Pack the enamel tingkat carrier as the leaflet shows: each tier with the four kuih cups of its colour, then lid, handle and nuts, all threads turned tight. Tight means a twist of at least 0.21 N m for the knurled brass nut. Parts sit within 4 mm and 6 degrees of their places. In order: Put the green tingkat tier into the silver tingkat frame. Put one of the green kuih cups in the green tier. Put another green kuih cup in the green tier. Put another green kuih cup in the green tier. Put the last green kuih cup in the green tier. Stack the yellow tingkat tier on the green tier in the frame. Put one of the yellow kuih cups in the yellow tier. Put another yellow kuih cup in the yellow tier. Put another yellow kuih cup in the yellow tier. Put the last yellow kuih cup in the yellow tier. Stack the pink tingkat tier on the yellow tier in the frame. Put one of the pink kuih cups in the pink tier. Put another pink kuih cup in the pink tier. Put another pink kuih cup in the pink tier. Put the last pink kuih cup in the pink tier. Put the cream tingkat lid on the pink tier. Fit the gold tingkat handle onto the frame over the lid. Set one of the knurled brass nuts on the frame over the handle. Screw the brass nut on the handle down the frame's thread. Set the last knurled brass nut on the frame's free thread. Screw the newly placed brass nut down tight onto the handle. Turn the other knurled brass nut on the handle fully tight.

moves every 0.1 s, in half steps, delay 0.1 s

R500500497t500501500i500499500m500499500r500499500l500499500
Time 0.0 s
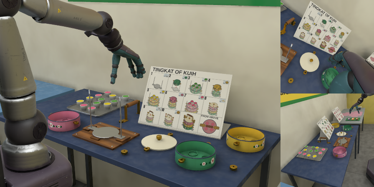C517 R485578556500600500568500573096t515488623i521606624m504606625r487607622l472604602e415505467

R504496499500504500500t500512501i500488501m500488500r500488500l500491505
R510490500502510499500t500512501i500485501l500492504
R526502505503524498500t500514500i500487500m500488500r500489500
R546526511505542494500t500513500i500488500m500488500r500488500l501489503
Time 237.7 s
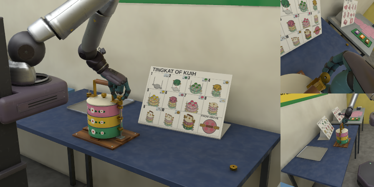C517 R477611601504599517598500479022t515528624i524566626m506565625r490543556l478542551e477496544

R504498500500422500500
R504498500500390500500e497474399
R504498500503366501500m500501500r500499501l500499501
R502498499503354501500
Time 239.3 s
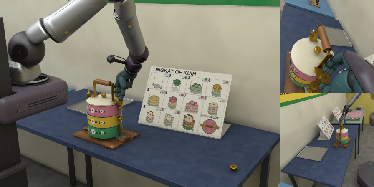C517 R478610601484598495469500595028t515526624i524568625m506568625r490542557l478541552e481498519

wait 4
R498500501500504500500t500503501i500495500m500495500r500498509l501498508
R500500500500506500500
R500500500500510500500t500499500i500494500m500495500
R499498498500514500500i500494500m500495500
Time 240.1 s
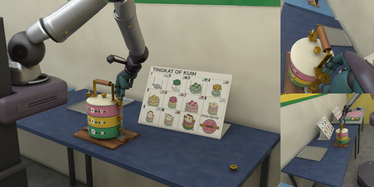C517 R478611602483598495470500595024t515526625i524565626m506565626r490540564l478539558e481498519

R499498498500526500500i500499500m500494500
R498498497500544500500t500504499i500498499m500499499
R500498496502578499500t501510498i499496498m500498498r500500499l501500499
R497498495502610499500t501513497i499494498m500496497r500500497l501500497
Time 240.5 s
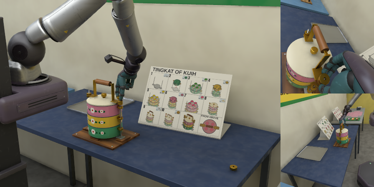C517 R478611602483598497483500598023t515525624i524563626m506562626r490540566l478539560e480496518

R497498495500632500500t502510499i499496499m500497499
R496498493500642500500t502511498i499496499m500497499r500500497l501500497e484476524
R494498494500646500500t503512498i499495499m500496499r500500497e496490551
R493500493499646498500t504514497m500496498l500500498e506504579
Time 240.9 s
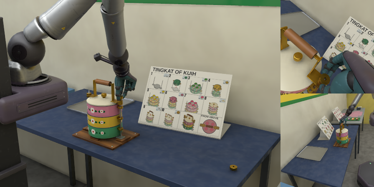C517 R478610602484598509547500588021t513525624i524562625m506562625r490540563l479539556e476491518

R491500494497646499500m500495498r500500497l500500498e508514610
R490500495497644499500t505513497l500500498e509522626
R491500496497628499500i499494498r500501497l500501498e506528621
R490500499497606499500e505528600
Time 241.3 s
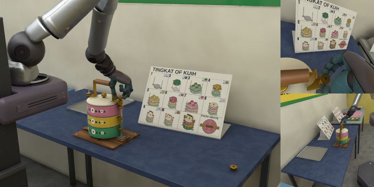C517 R478611601495598518597500526020t514526624i524562626m506562625r490540559l479539554e477492531

R490498499497568499500e501522567
R493498500t503512497r500501499l500501499
R494498501500514500500
R497500502500504500500
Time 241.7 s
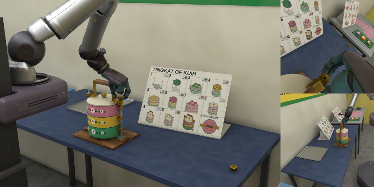C517 R478610601504598517598500479020t516527624i524563626m506562625r490541557l478541552e477496544

Rr500501499l500501499
hold
R497498502500498500500t501505499i499496499m500497499
R497498502501496502500t501500500i500500501m500499500r500499501l500499501
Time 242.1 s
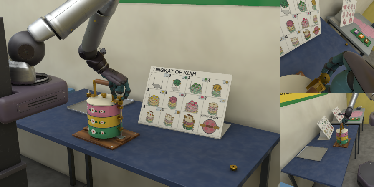C517 R477611601504599517597499477020t516527624i524563626m507563625r490542556l478542551e477496545

R497498502501484502500t500498500i500502500m500502500
R498500501501470502500t500496500i500504500m500504500
R500500500500440500500t500496500
R503500501502404499500t500499500e497476415
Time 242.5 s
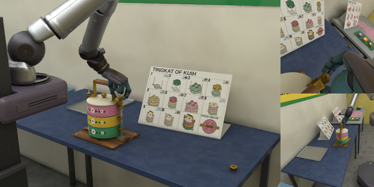C517 R477611601502599517599500487027t516524624i524567626m506567626r490541557l478541552e477495543

R504498500502374499500
R503498498503358501500i500502499m500502499r500500501l501500501e493480373
R502498499502352499500r500500503l500500503
R501498497500350500500r500499503l500500503
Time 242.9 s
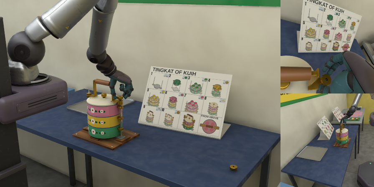C517 R478611602491598515586500552029t516524624i524569626m507568625r490541558l478541553e476491528

R501498497502350499500i499500500l500500503
R502498496502350499500t499501500r500500502
R503500493500360500500r500500502e528538492
R504500495500378500500r500500502l500499501
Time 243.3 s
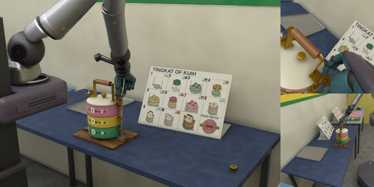C517 R477610603483598504519500598031t516523625i524569625m507569625r490540561l478541556e477492517

R502498496500410500500r500500502
R499498498501446502500
R499498498r500500501l501499501
Rr500500502l501499502
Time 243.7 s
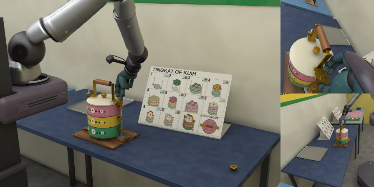C517 R478611602483598495471500596030t515524624i523569625m507569625r490540563l478540557e481497519

hold
hold
R498500501499504498500t500505500i500495500m500496500r500500501l500500501
R498500501499508498500
R498498501499512498500t500505500i500495500m500496500
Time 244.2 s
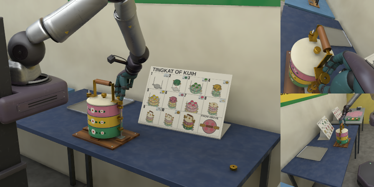C517 R478611602483598495469500595027t515526624i523568626m507568625r490540565l479539559e481498520

R499498498500514500500t500500499i500494500m500496500
R499498498500526500500i500500499m500496500
R499500498500544500500i500500499m500495500
R498500497500578500500t501506499i500496499m500500499
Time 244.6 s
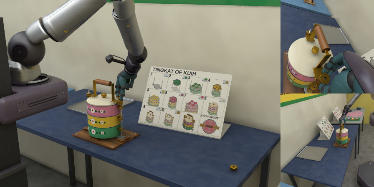C517 R478611602483598496477500597023t514525624i524564626m507563625r490540566l479539559e480497519

R497498495500610500500t501511498i499493499m500499498r500500498l500500498
R496498493500632500500t502514497i499493499m499497498r500500497l501500497
R494498494500642500500t504514497e481474526
R494498494499646498500t505514497r500500497l501501497e491486555
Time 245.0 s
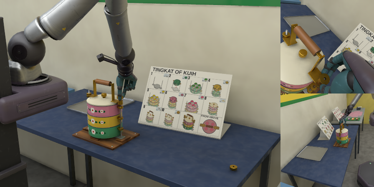C517 R478611602483598505529500596021t512526624i524562625m506563624r491540564l479539558e476492517

R492500495497646499500r500500497e500498584
R491500494497646499500t506513497i499494498l500500498e504510610
R490500495497642499500r500500497l500500498e505520623
R490500495497628499500e505526616
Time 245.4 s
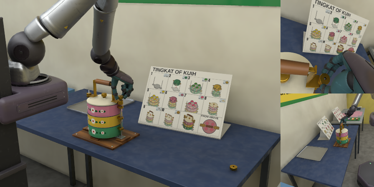C517 R478611602491598516590501544020t512527624i524562626m506562624r491540561l479540555e476490527

R489498497497606499500t506513497i499493498r499501497l500501498e503528597
R492498498497570499500
R493498500
Ri498491497r500501499l500501499
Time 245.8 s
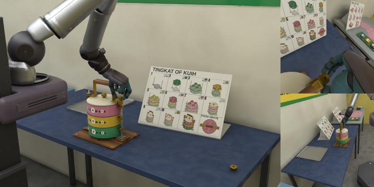C517 R478611601502598517599501483020t514528624i524563626m506562624r490541557l479541552e476494543

hold
Rt504510498r500501499l500501499
Rt504511498r500501499
Rt502506499i499495499m500499500
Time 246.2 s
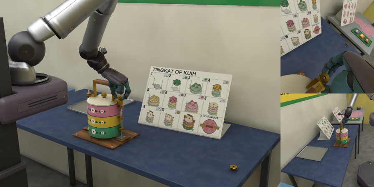C517 R478611601503599517597501477020t515528624i524564626m506562624r490542557l478542551e476495545

R498498501500496500500t500500499i501500500m500500501r500500501
R498500501500486500500t500498500i500502500m500502500r500499501
R500500500500470500500t500496500i500503500m500504500
R500500500500440500500m500503499
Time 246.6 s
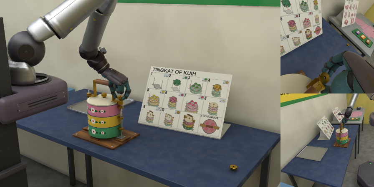C517 R477611601503599517598501481024t514526624i525566626m506564625r490541557l478542551e476494545

R504498500502406499500t500499500e498476417
R503498498503376501500i500503500m500501500r500500501l500499501
R503498498503358501500r500500502l501498502e495482377
R501498497500352500500i499501499l500498504
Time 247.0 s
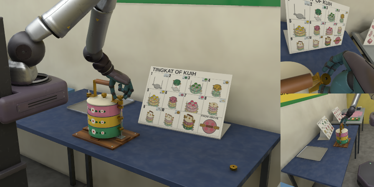C517 R478611602494598516595501532029t514525624i524569626m506567625r490541557l478541552e476491534

R501498497502348499500m500501500r500500502l500500503
R501498497502348499500r500500502l500500503
R501500497502348499500
R502500496500360500500t500501500r500500502e529538494
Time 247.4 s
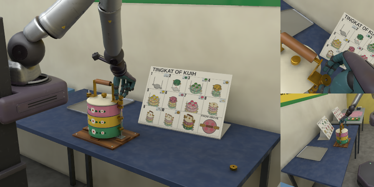C517 R477610603484598506539500592029t515524624i523569625m506568625r490541560l478540556e475490520

R502500496500378500500r500500502l501500501
R502498496500410500500
R500498496501446502500r500499501
hold
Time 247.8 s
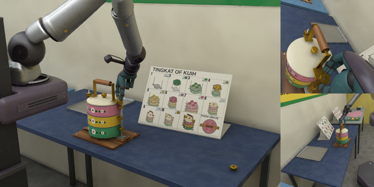C517 R478611602484599495475501597029t515525624i523569625m506568625r490541562l479540557e480496520

Rr500500502l500499501
Rr500500502
Rr500500502l500500502
R498500501t500505500i500496500m501496500r500500502l500500502
R499500503500504500500
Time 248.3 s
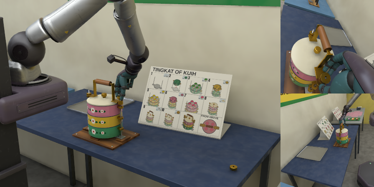C517 R478610602483598495469500595029t515525624i523569625m506568625r490540565l479539558e481497520

R499500503500508500500t500505500i500496500
R501500502500510500500t500499500i500496500m500502500
R500500500501514497500i500496500
R500500500501526497500t500504499i500500499m500499500
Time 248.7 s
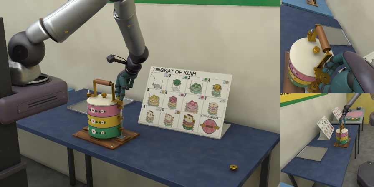C517 R478611602483598495472500596024t515526625i524565625m507566625r490540566l479539560e481497520

R499500498500544500500t501510498i500499499m500496499r500500499l500500499
R498498497500578500500r500500497l501500497
R496498498500610500500t501508499
R495498496500632500500t502508498i499497500r500500497l501500497
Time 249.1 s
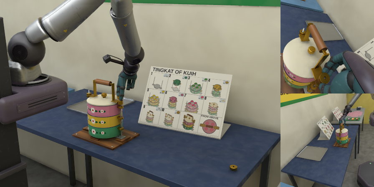C517 R478611602483598499494500600022t514527624i524565625m507564624r490540565l479539558e479495518

R495500496500642500500t503510498m500498500r500500497e484478524
R492500495500646500500t504512497l500500498
R492500495499646498500t505514497i500497499r500500497l500500498e503502582
R492500495497646499500t506515497m500498499l500501498e506512609
